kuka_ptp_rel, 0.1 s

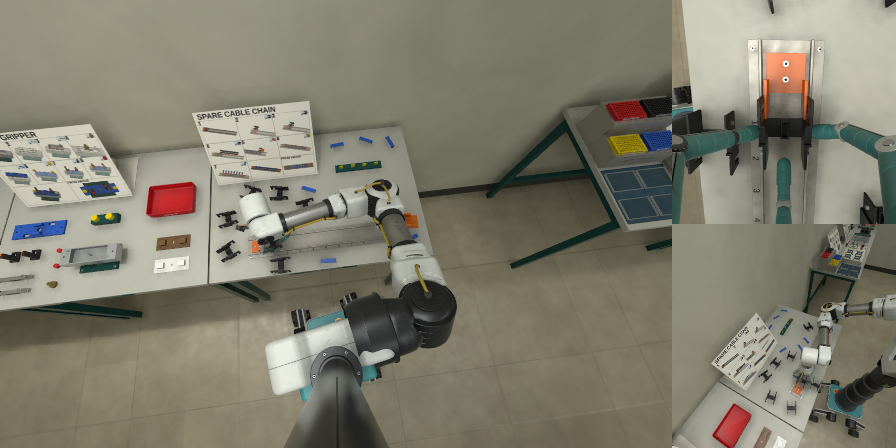R joints 62 13 -86 112 64 -98 134, 420 102 47, 0 -1 -100, 78 -62 0, 45, tips 0 -34 199, 31 19 200, -15 8 196. Torso joints 446. Base. Camera 34 -20 1095, 34 -10 -93, -28 -96 0

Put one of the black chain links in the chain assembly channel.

PTP_REL {A1 -0.25, A2 -0.02, A3 -0.25, A4 -0.29, A5 -0.36, A6 0.31, A7 -0.16}
GRIP(30.3)
